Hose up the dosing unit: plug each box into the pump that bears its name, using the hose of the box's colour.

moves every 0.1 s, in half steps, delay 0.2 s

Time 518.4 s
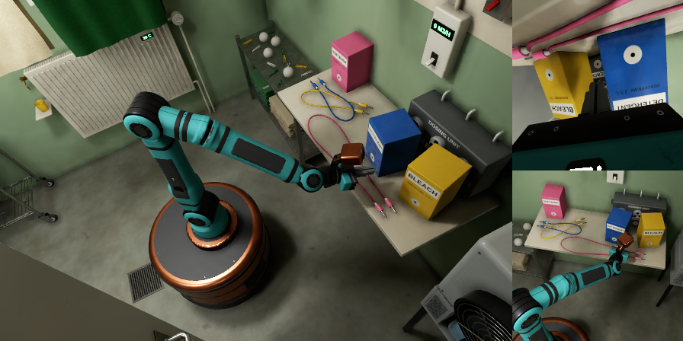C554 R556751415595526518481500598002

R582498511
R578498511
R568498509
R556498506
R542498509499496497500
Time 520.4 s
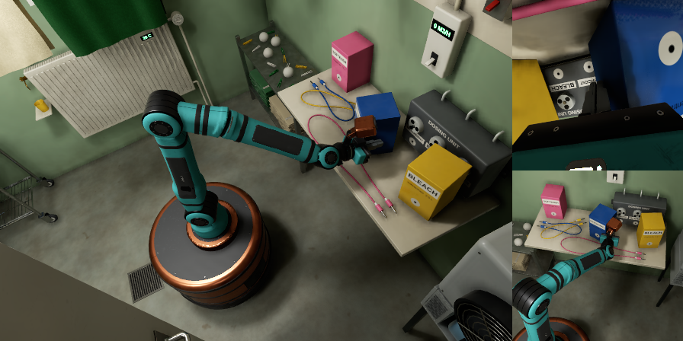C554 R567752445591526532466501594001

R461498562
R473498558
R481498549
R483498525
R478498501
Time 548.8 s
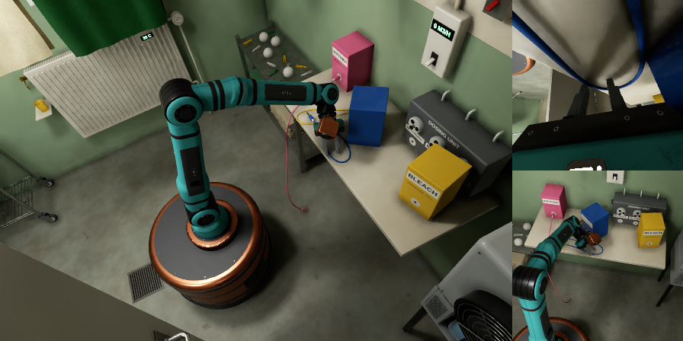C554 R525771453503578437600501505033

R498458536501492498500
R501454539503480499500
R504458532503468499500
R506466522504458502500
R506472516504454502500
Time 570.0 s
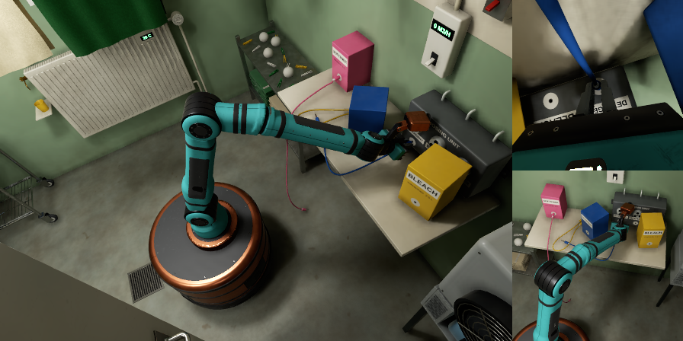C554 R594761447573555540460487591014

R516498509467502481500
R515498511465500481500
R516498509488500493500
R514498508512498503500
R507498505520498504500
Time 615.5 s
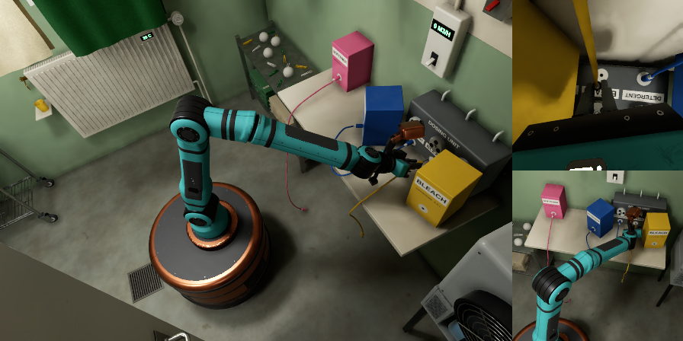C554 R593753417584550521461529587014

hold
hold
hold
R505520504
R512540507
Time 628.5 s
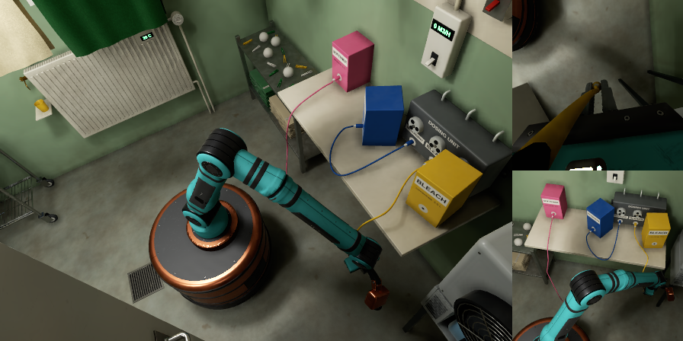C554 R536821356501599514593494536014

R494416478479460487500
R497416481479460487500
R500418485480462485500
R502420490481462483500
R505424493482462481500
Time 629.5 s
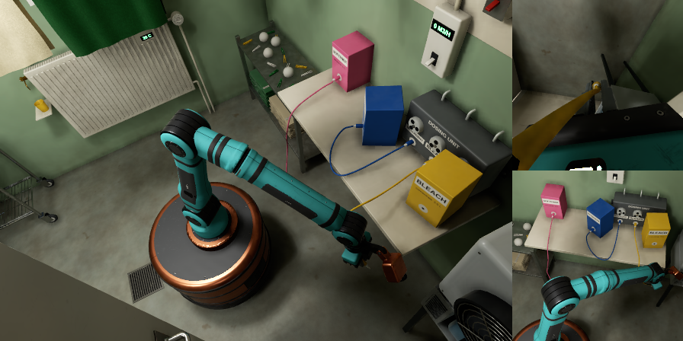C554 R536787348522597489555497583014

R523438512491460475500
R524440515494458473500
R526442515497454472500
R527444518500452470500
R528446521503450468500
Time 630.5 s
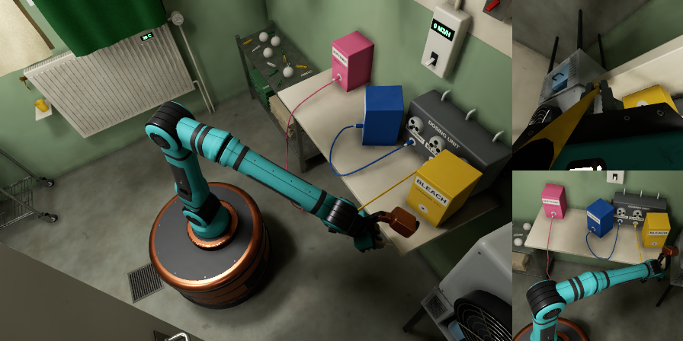C554 R550764354557582495503504600014

R529456528513444471500
R533460529514444471500
R537462531514446471500
R542470533514448473500
R546476535515452476500
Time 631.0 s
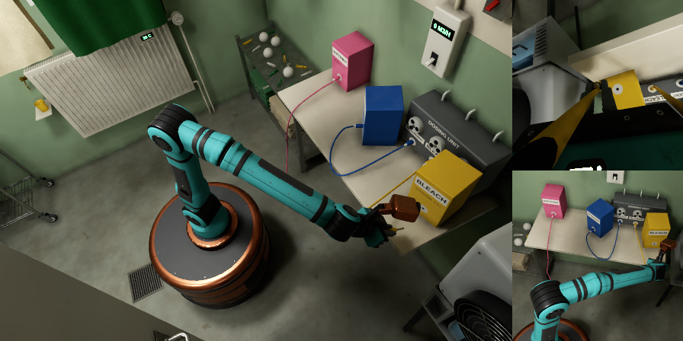C554 R559756361571569517475502597014

R546490530512464481500
R541500526509476489500
R529504519505488493500
R519502512
R508500506501498498500
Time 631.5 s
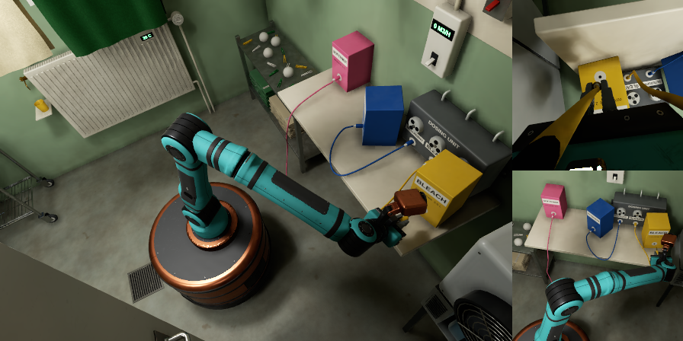C554 R569753367572555543448501585014

hold
hold
hold
hold
hold
hold
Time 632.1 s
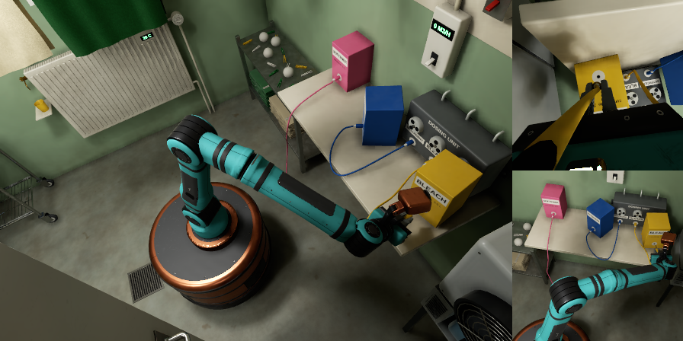C554 R571754369571553546446501584014

R506512507500498500500
R515528511
R521538513
R521534513
R520520515
R517510516
R518502514
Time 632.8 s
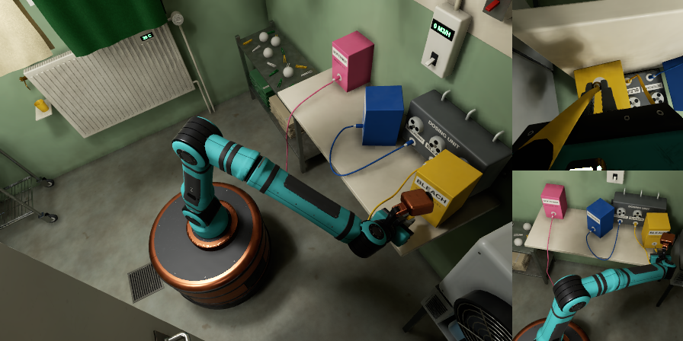C554 R575760371571553547445500583014

R516500513502500501500
R516498513
R516496513
R516496513510500507500
R514496513522500514500
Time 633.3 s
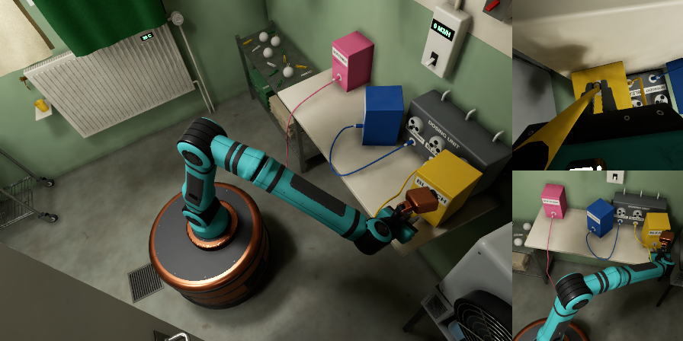C554 R579761373571553547445499583014

R512496512531498520500
R511496511530500517500
R511496509511500505500
R509496508491500492500
R511496509473500482500
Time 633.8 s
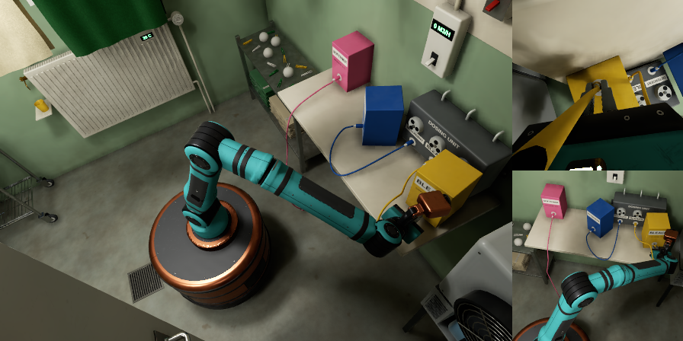C554 R582761375565552555445482582014

R511496511468500478500
R509496510467500475500
R511496511467500475500
R512496512469500476500
R512496512472500479500
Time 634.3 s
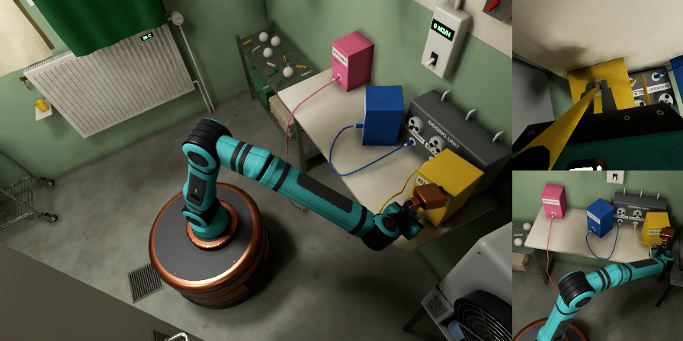C554 R584761376571553546445500583014

R512498512491498492500
R511498511510498507500
R512498512528498516500
R511498511533500520500
R511498511534500521500
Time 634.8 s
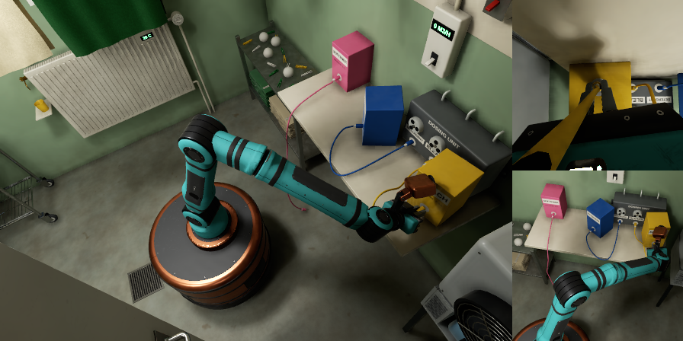C554 R585761377576553539446517582014

R511498511533500520500
R512498514535500519500
R513498514530500517500
R515498515513500505500
R518498514491500490500
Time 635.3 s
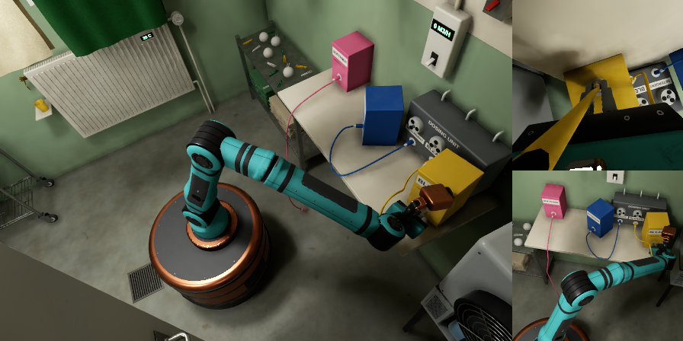C554 R586761378566553553445487583014

R518498514476500481500
R518498514471500477500
R511498511477500482500
R502498505
hold
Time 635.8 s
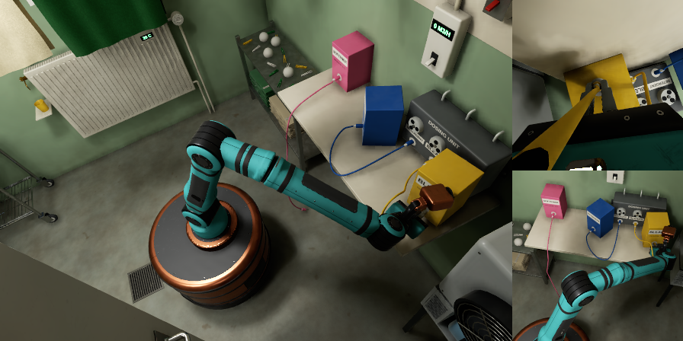C554 R586761378568554550445493583014

hold
R503498508
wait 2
R498494506501500498500
R492490503501502498500
R480488502501508498500
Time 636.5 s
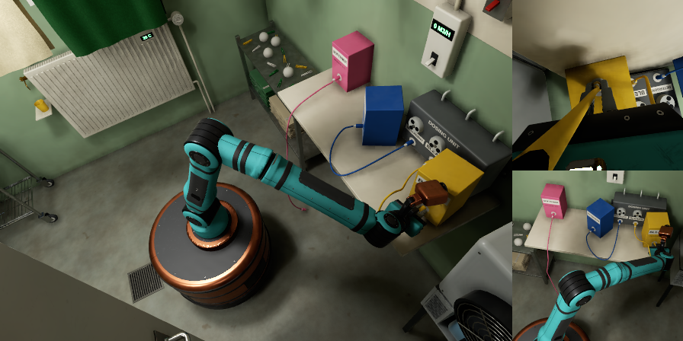C554 R586761378570554547445500583014

R465488500501512498500
R452488499501514498500
R445488496501516498500
R446490494501516498500
R450492494501516498500
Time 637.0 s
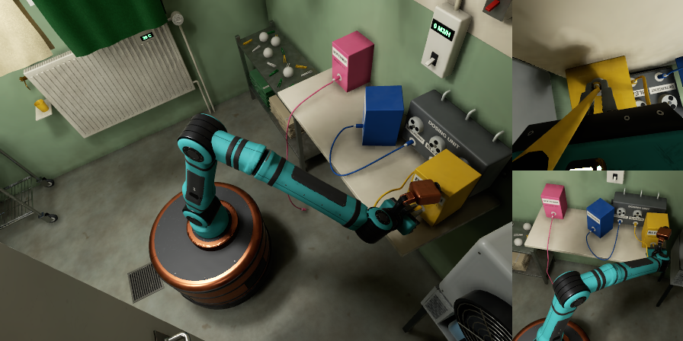C554 R582761378574553541452500587014

R465494496
R481498498500506500500
hold
hold
hold
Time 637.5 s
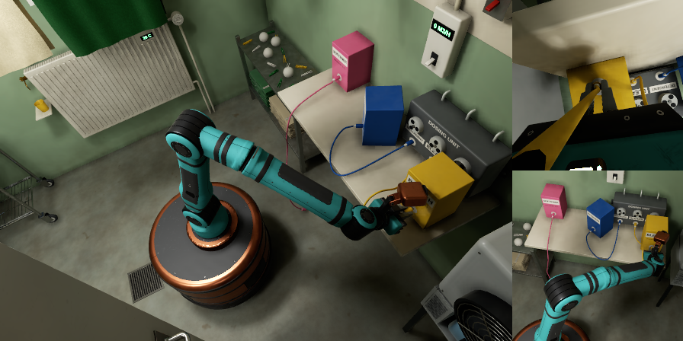C554 R575761378578552535459500591014

hold
R497498503518500510500
R500498504538500518500
R502498505556498526500
R502498505556500526500
R503500503519500510500
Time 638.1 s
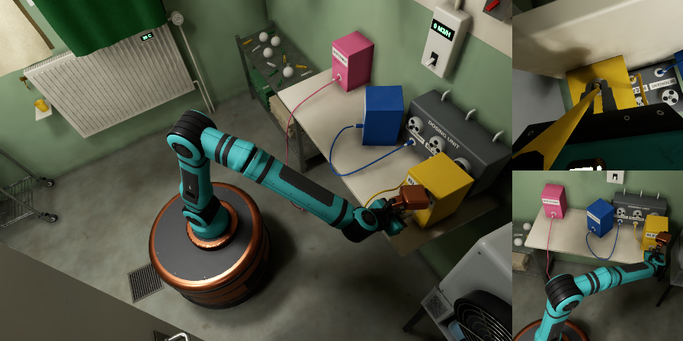C554 R575761378575552540459489591014

R503500503476502490500
R503500503445502476500
R503498503434500472500
R503498503432498471500
R503498503432498471500
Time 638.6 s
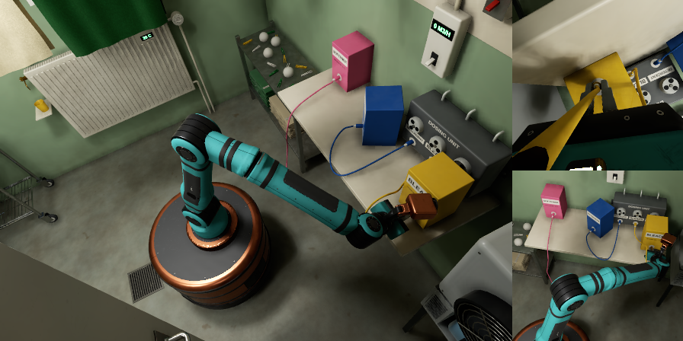C554 R575761378574551543460482590014

R501498503433500469500
R501498503437500473500
R498498504474498489500
R498498504516498509500
R498498504549498523500
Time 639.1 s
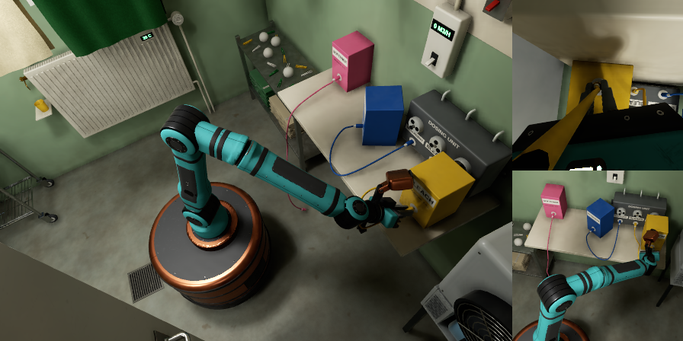C554 R576761378586548517463536586014

R500498504562500529500
R500500504565500530500
R500498504567500531500
R500498504567500531500
R501498503565500530500
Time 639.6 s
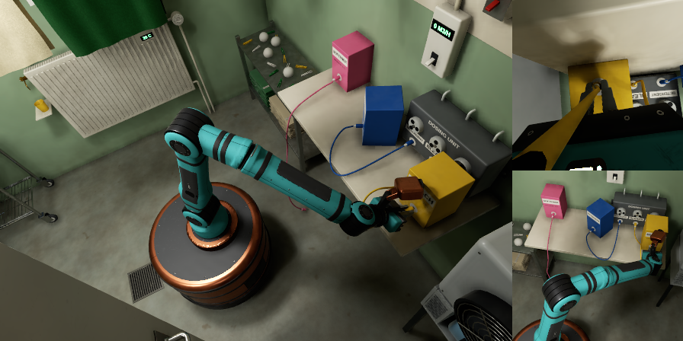C554 R576761378579552533459505591014

R503498503530500515500
R503498503485500494500
R503498503448502478500
R503498503434502472500
R503498503432500471500
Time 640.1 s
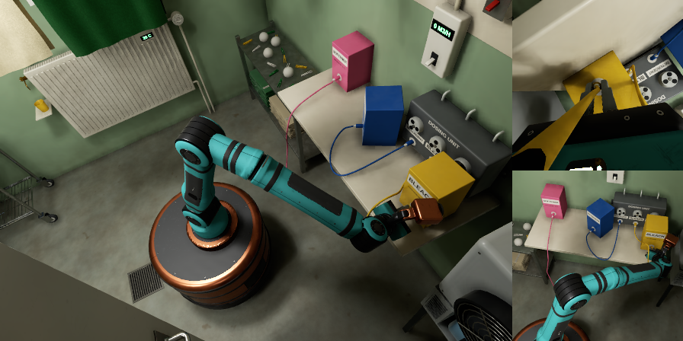C554 R576761378571550550460470587014

R501498503433498469500
R501498503433498469500
R499498502434498472500
R499498502464498487500
R498498504508498506500
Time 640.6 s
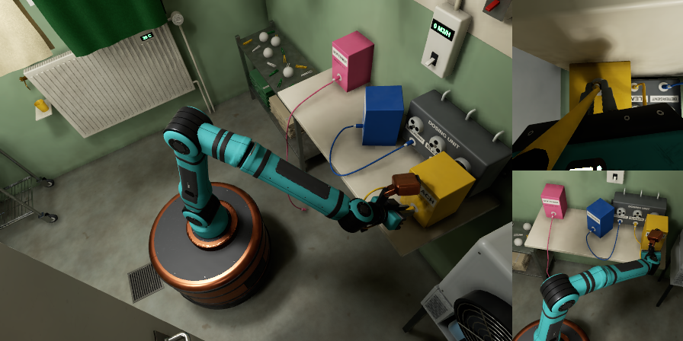C554 R577761378583550523461524589014

R498498504545498521500
R498498504562500529500
R500498504566500528500
R500498504567502531500
R500498504567502531500
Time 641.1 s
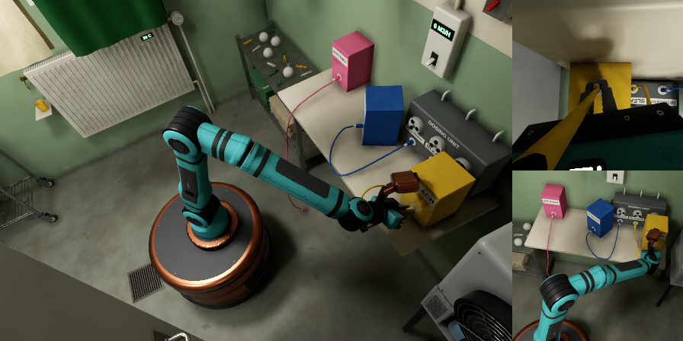C554 R577761378581552527459518589014

R503498503565502530500
R503498503539500516500
R504498502494500498500
R501498503458500482500
R499498502441500475500
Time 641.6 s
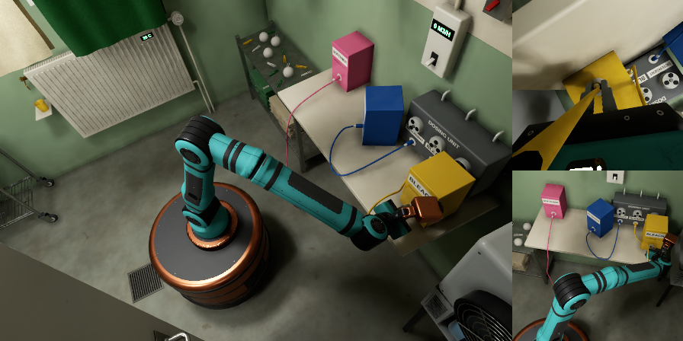C554 R577761379570549552461466585014

R496498500452500480500
R496498500472498488500
hold
hold
hold
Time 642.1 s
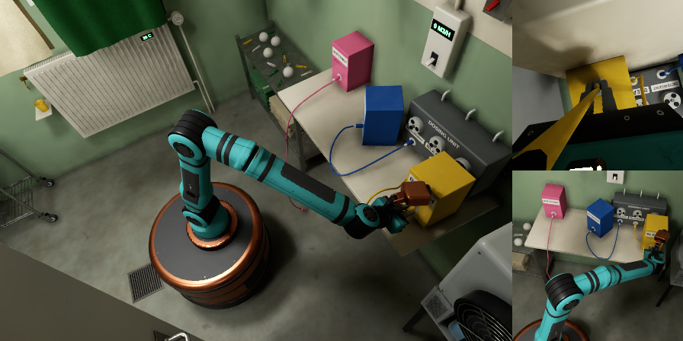C554 R577761379577552535459498591014

hold
hold
hold
R506498507510500507500
R515498511523500512500
R522498514533500514500
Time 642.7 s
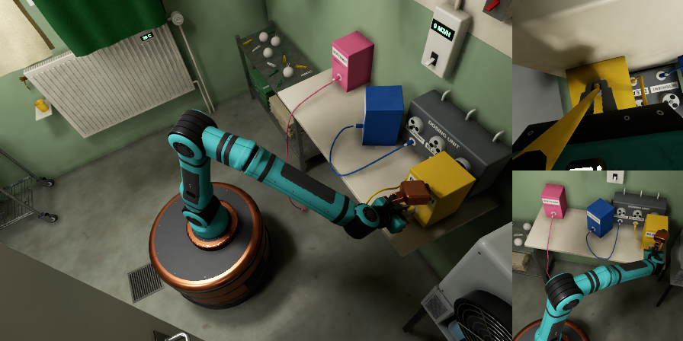C554 R577761379577552536459499591014

R524498515531500513500
R522498514511500505500
R521498513488500493500
R521496513471500486500
R519496512465500481500
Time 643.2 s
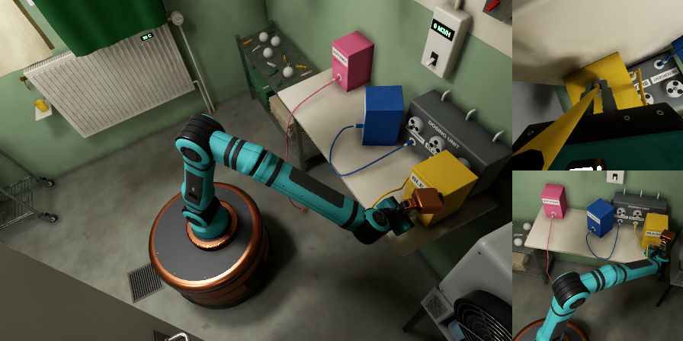C554 R580761380573552545459480589015

R517494512465500481500
R515494511465500481500
R516494509465500481500
R516494509467498481500
R515494511489498491500
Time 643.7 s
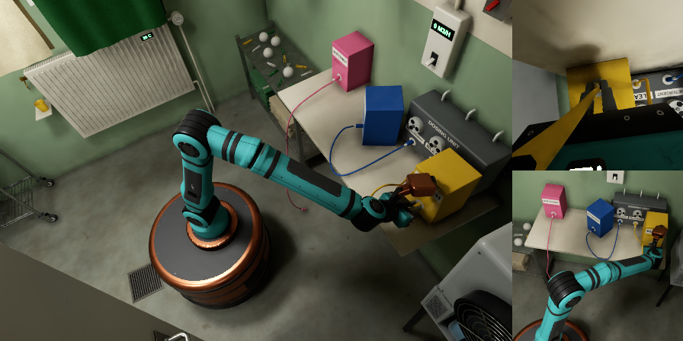C554 R584761382579554530459509591014

R517494512513498501500
R519494512529500508500
R519494512533500510500
R512494507524500504500
R503494503515500500500
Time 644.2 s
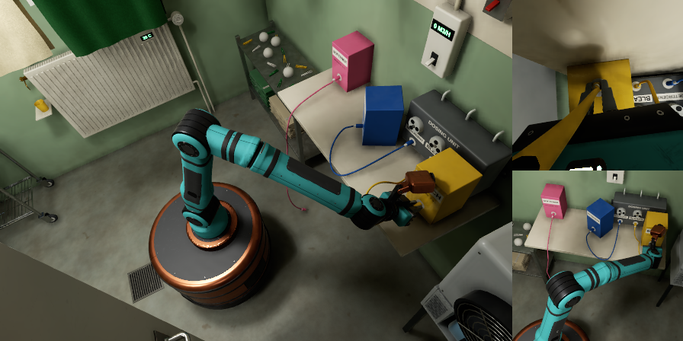C554 R584761382578555530459508591014

R497492501
R491490501
R482488497502500496500
R471488492
R462488486
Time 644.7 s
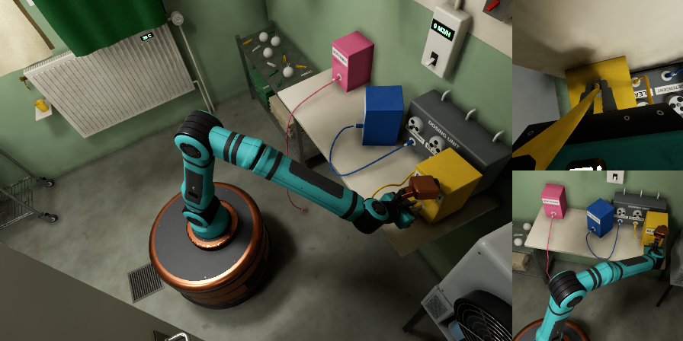C554 R584761382577554535459499591014

R457488484
R456488481
R460488483
R463490484
R471492487
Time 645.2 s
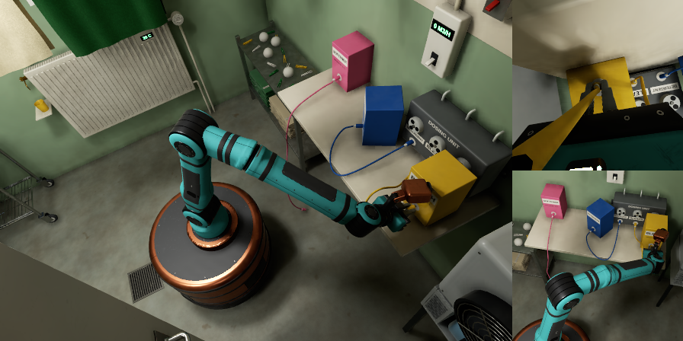C554 R577761380577553535459499591014

R482494492
R488496497
R496496500
hold
hold
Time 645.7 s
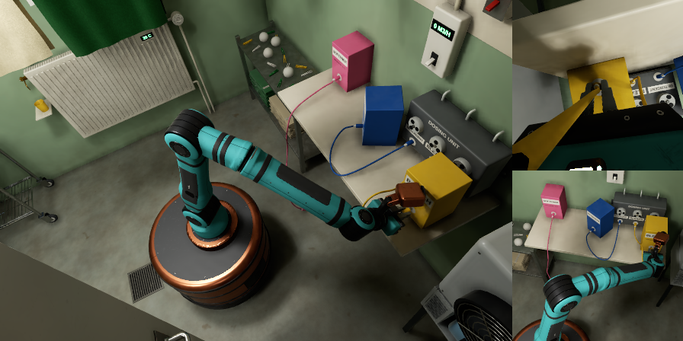C554 R574761378577553536458499591014

R508496506511500505500
R521496513523500512500
R530496517532500516500
R532496518531500513500
R528496516512500503500
R524496515488500493500
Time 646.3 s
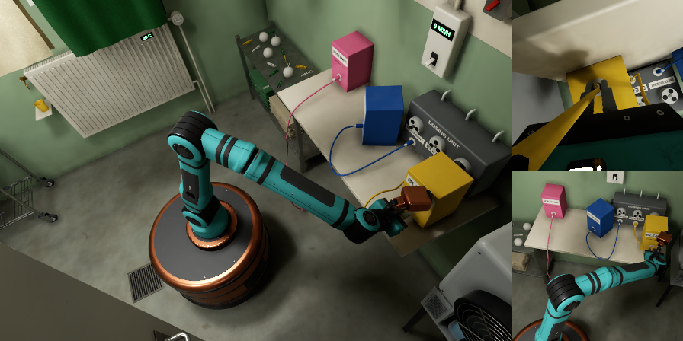C554 R576761378574553541459487590014

R524496515471500486500
R524496515466500483500
R522496514464500482500
R521496513464500482500
R521496513463500480500
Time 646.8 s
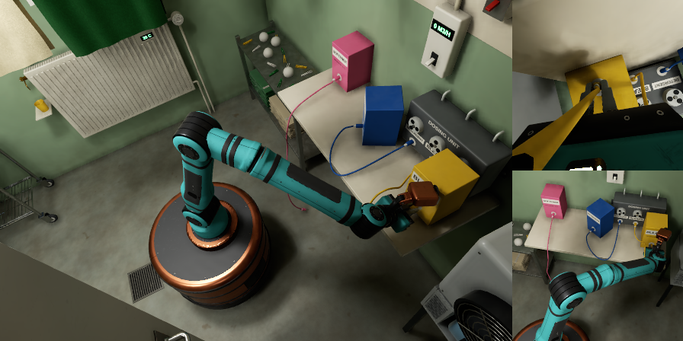C554 R581761381576553538459494591014

R519496512468500482500
R519496512488500493500
R517496512511498505500
R519496512528498512500
R519496510534500512500
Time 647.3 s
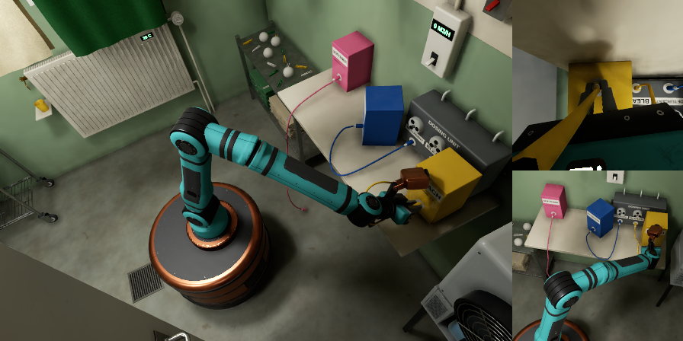C554 R584761382582552525460520590014

R512496507525500508500
R505494504
R501490503
R498486504
R493480501
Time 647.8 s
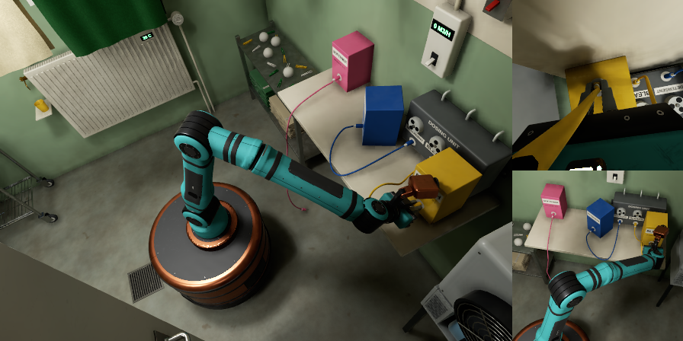C554 R584761382577554535458500591014

R486478498502500496500
R475476493
R465478490
R461480485
R461482484
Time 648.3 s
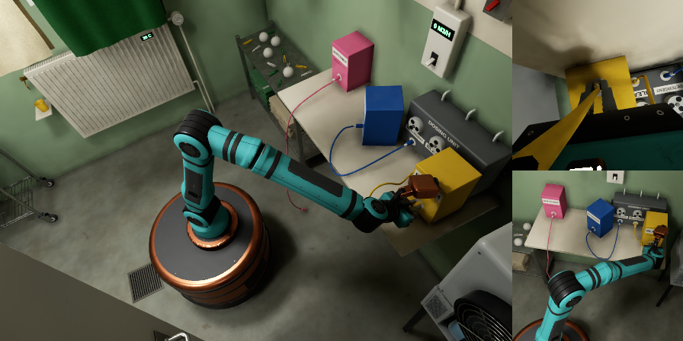C554 R583761382576554535459500591014

R461484484
R463486484
R472492488
R483496493
R492502499
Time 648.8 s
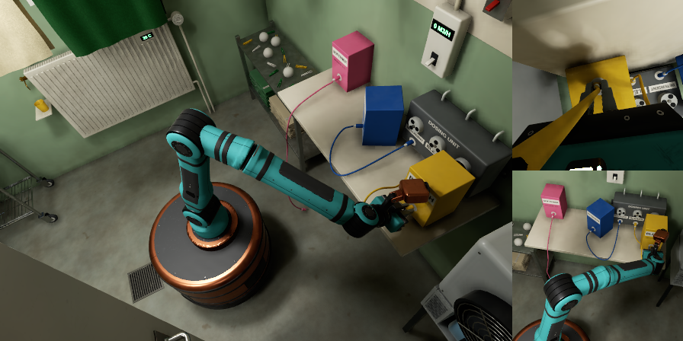C554 R576760379577553535458500591014

R496504500
hold
hold
hold
R499498502527498514500
R500500504554496527500
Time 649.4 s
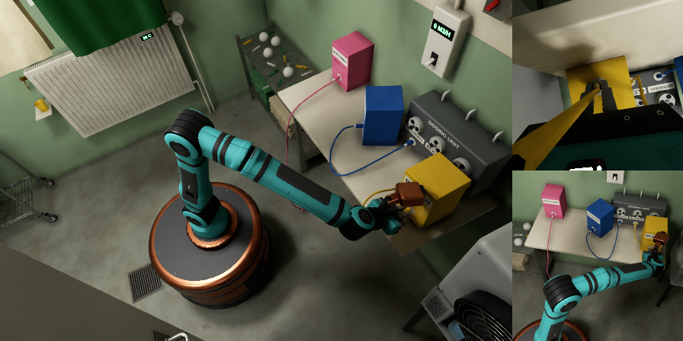C554 R574761378578552536458500591014

R502500505570496534500
R503498503563498531500
R503500503523498512500
R503500503478500491500
R502500505445500476500
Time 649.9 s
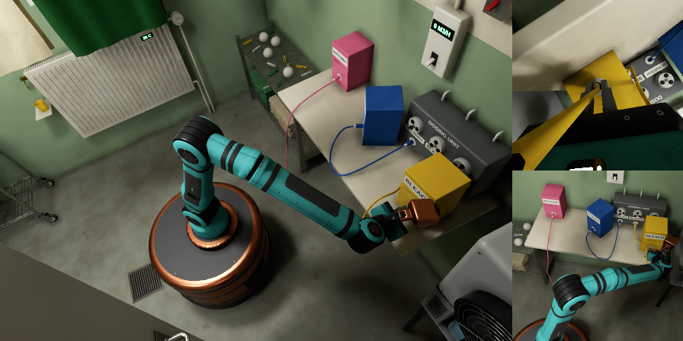C554 R574761378569548554460462584014

R502500505433500469500
R502500505429498468500
R501500503429498468500
R501498503429500468500
R501500503438498471500
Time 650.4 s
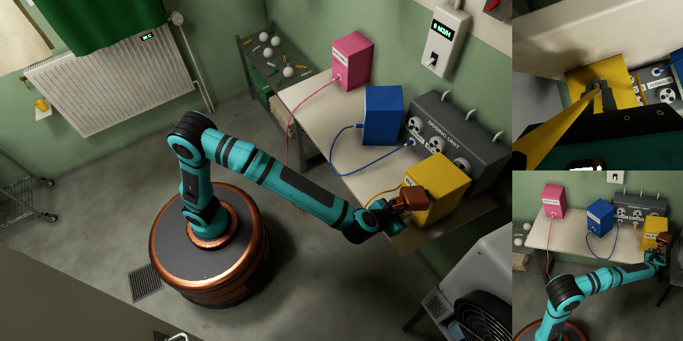C554 R575761378577552538458497590014

R500500504478498491500
R500498504523498512500
R500498504554498527500
R500500504565500532500
R500500504568500534500
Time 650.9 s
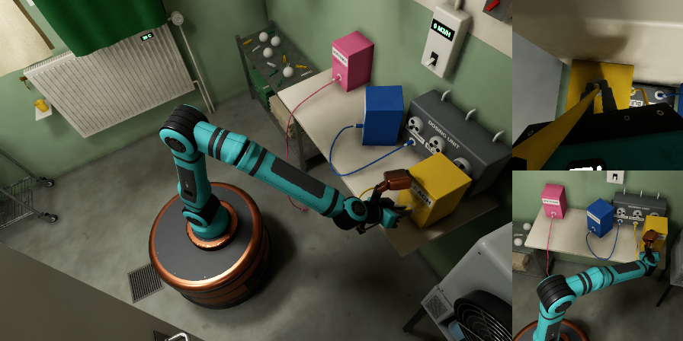C554 R575761378583550523459529587014

R500498504570500534500
R500498504570500534500
R500498504561500530500
R503498503521500511500
R503500503478500491500
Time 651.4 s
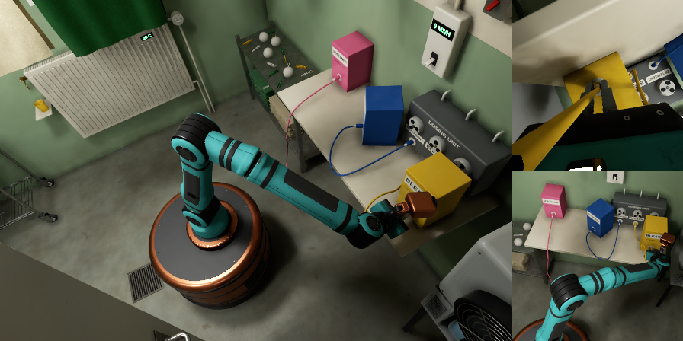C554 R575761379571550550459472587014

R503500503444500474500
R503500503434500467500
R503500503432498466500
R501498503431498468500
R501498503429498468500
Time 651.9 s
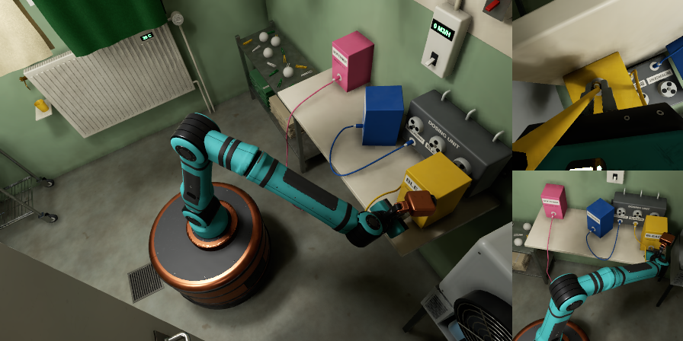C554 R575761379574552543458486590014

R501498503436500471500
R498498504476498490500
R498498504521498511500
R497498503553498525500
R496498500556500526500
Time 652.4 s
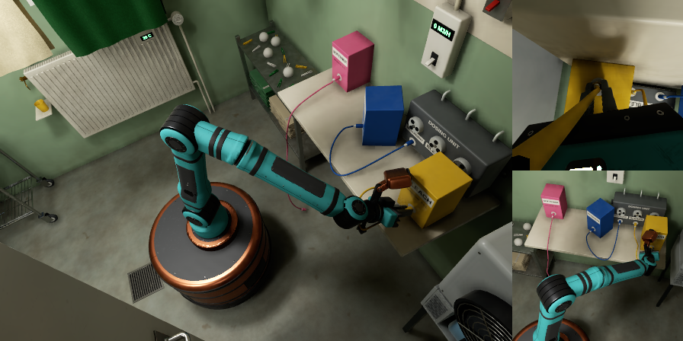C554 R576761378585549519461535585014

R496498500540502519500
hold
hold
hold
hold
